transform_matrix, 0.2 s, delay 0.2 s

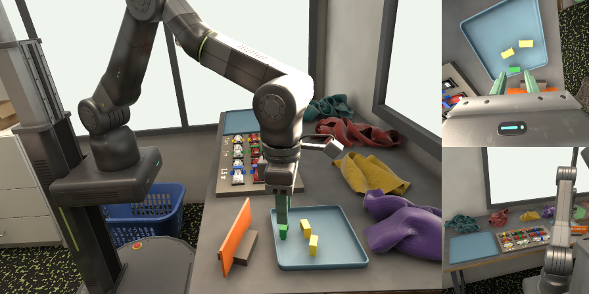R 568 -377 71, 0 0 -100, -26 -96 0, 39. Base. Camera 510 -841 433, -10 90 -41, 99 6 -11
matrix: 0.964 -0.265 0.003 0.568 -0.265 -0.964 -0.003 -0.377 0.004 0.002 -1.000 0.071; gripper: 0.039
base: 0.000 0.000 0.000

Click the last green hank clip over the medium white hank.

matrix: 0.964 -0.266 0.003 0.568 -0.266 -0.964 -0.003 -0.375 0.004 0.002 -1.000 0.071
